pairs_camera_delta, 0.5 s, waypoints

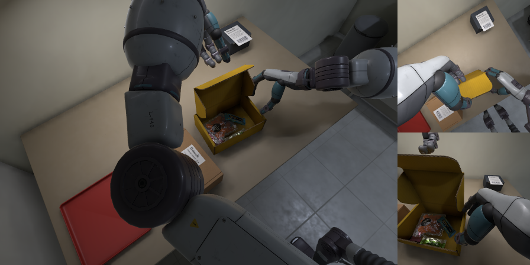R 213 -117 799, -41 60 68, -39 -79 47, 70, tips 22 13 153, 30 104 155, 6 103 155. L 60 -217 635, 55 76 34, 29 21 -93, 53, tips 22 -22 153, 30 -95 155, 6 -96 154. Base. Camera 776, -4 -45 -89

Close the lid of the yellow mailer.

R: position x=+0 y=+6 z=+14 rotation rx=-0.1 ry=+0.3 rz=+0.4 grip=+1 thumb thumb_x=+0 thumb_y=+0 thumb_z=+0 index index_x=+0 index_y=+0 index_z=+0 middle middle_x=+0 middle_y=+0 middle_z=+0 | L: position x=+13 y=-6 z=+56 rotation rx=-9.3 ry=+4.3 rz=-1.6 grip=+3 thumb thumb_x=+0 thumb_y=+2 thumb_z=+0 index index_x=+0 index_y=-2 index_z=+0 middle middle_x=+0 middle_y=-1 middle_z=+0 | base forward=+0 left=+0 turn_left=+0.0
